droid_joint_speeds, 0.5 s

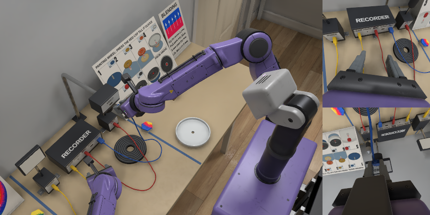R joints 147 9 51 100 80 63 69, 578 -19 305, 71 -4 -70, 5 100 0, 20. L joints 122 53 44 117 51 33 47, 570 164 113, 61 -34 -71, -48 -88 1, 59. Torso joints 724. Base. Camera 61 468 1172, 36 -51 -78, -84 -55 -2

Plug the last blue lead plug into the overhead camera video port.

[-0.09, -0.04, -0.01, -0.17, 0.01, -0.02, -0.10, 1.00, 0.00, 0.00, 0.00, 0.00, 0.00, 0.00, 0.00, 0.37, 0.000, 0.000, 0.000, 0.000]
